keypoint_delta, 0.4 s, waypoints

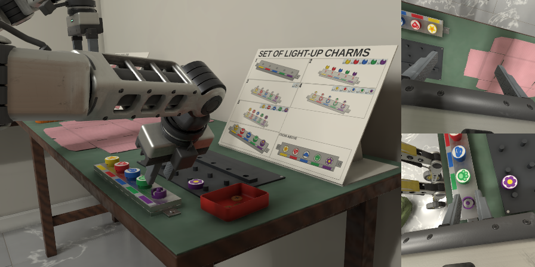R -79 214 631, -36 77 54, 84 0 55, 27. L -281 30 937, 0 100 0, -55 0 84, 110. Base. Camera 1051, -1 22 98, 100 3 0

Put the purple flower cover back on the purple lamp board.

R561505574487499491512499507 L500500500 B500500500
